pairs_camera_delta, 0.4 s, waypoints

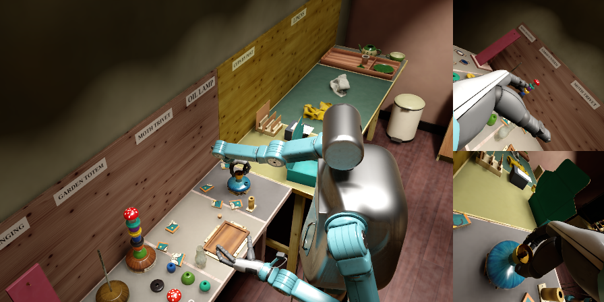R 62 111 2065, 0 78 62, 92 -24 31, 42, tips 15 18 124, 25 76 126, 6 75 126. L 27 328 1471, -36 -62 69, 93 -24 27, 96, tips 15 12 123, 21 -106 124, 4 -106 125. Base. Camera 1458, -1 -79 -61

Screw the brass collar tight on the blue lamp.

R: position x=+1 y=-1 z=+0 rotation rx=-0.3 ry=-23.4 rz=-18.1 grip=+14 thumb thumb_x=+0 thumb_y=-6 thumb_z=+0 index index_x=-2 index_y=+7 index_z=+0 middle middle_x=+0 middle_y=+7 middle_z=+0 | L: position x=+0 y=+0 z=+0 | base forward=+0 left=+0 turn_left=+0.0
